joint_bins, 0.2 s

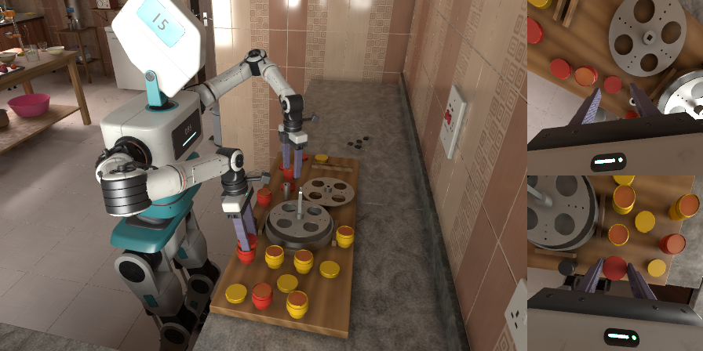R joints 120 51 -116 127 -85 74 -108, 395 -197 111, 17 1 -99, 2 -100 0, 57. L joints 123 43 -124 107 -70 74 -85, 442 217 113, 0 0 -100, 65 -76 0, 69. Torso joints 384. Base. Camera 652 -1007 832, -22 83 -51, 97 24 -1

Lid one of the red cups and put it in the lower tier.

127 127 127 132 125 127 132 94 132 131 122 138 125 123 135 138 128 128 128 128
